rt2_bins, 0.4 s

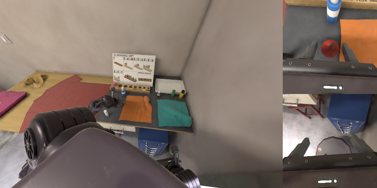R 242 26 46, 20 52 -83, 73 -65 -23, 110. L 376 490 42, 56 30 -78, 47 -88 0, 65. Base. Head 38 48. Camera 113 51 669, 52 41 -75, 62 -79 0

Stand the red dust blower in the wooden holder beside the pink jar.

0 128 128 128 128 128 128 0 128 128 128 128 128 128 182 128 128 128 128 128
